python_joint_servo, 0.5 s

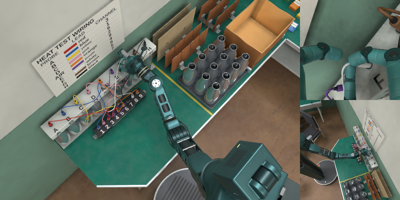R joints 34 40 67 85 -23 100, 728 -332 266, 88 -18 -44, -44 8 -90, 8, tips 0 -21 136, 6 3 133, -7 4 133. Torso joints 627. Base. Camera 204 224 1505, 21 -33 -92, -84 -54 1
arm.servo_j([0.601, 0.693, 1.169, 1.488, -0.395, 1.752])
arm.gripper.move(0.008)
arm.move_thumb(0.000, -0.021, 0.136)
arm.move_index(0.006, 0.003, 0.133)
arm.move_middle(-0.007, 0.004, 0.133)
torso.move(0.627)
base.move(0.000, 0.000, 0.000)

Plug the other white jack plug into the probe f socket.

arm.servo_j([0.602, 0.688, 1.192, 1.420, -0.400, 1.823])
arm.gripper.move(0.005)
arm.move_thumb(0.000, -0.020, 0.136)
arm.move_index(0.004, 0.002, 0.132)
arm.move_middle(-0.006, 0.003, 0.133)
